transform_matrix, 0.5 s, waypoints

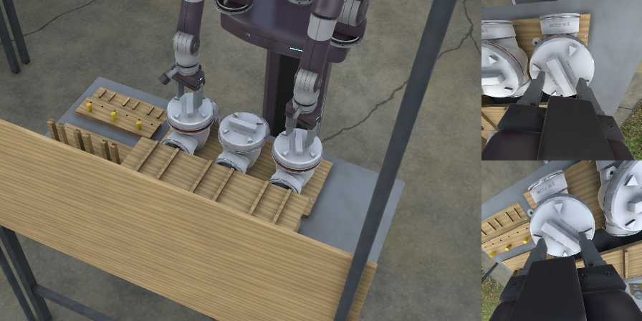R 396 -187 215, -1 0 -100, 23 97 -1, 64. L 396 184 213, 0 0 -100, 25 97 0, 64. Base. Camera 1640 502 1559, -61 -25 -76, -41 91 3
right matrix: -0.972 0.234 -0.011 0.396 0.234 0.972 -0.003 -0.187 0.010 -0.005 -1.000 0.215; gripper: 0.064
left matrix: -0.967 0.253 0.003 0.396 0.253 0.967 -0.001 0.184 -0.003 0.000 -1.000 0.213; gripper: 0.064
base: 0.000 0.000 0.000

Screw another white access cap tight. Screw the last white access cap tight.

right matrix: -0.974 0.227 -0.011 0.396 0.227 0.974 -0.003 -0.185 0.011 -0.006 -1.000 0.189
left matrix: -0.967 0.256 0.011 0.398 0.256 0.967 -0.001 0.185 -0.011 0.002 -1.000 0.189
